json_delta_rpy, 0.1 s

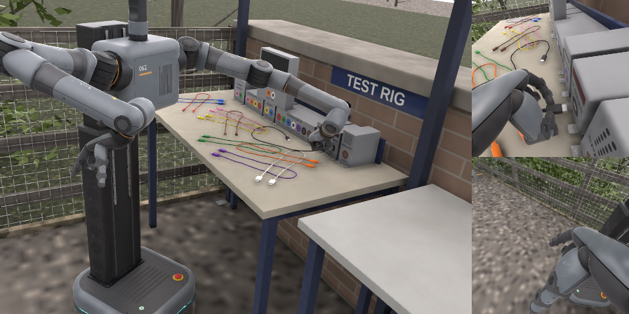R 280 -437 1021, 4 -46 -89, -97 19 -14, 71, tips 17 -13 122, 29 105 124, 6 44 75, -13 40 67. L 593 496 878, 17 42 -89, 96 -26 6, 3, tips 16 -31 108, 25 -58 110, 6 -45 63, -14 -43 56. Base. Camera 1115 -1127 1568, -45 79 -41, 85 52 7

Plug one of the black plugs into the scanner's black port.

{"left": {"position": {"x": 1.6, "y": 3.0, "z": -0.6}, "grip": 0.00}}
